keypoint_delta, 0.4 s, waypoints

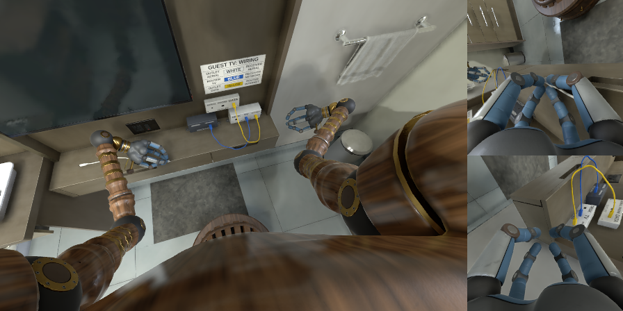R 333 831 640, -78 61 13, -34 -59 73, 32, tips 0 -25 179, 25 0 179, 0 26 179, -25 0 179. L -372 844 402, 69 72 0, -51 49 -71, 11, tips 0 17 178, 14 0 176, 0 -13 176, -17 -3 178. Base. Camera 870, 0 89 45, 100 0 0

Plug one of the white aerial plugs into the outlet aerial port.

R500500500502503497499498504t500499500i500500500m500500500r500500500 L498502480496508517514479533t500507501i510500503m500488503r492502501 B500500500
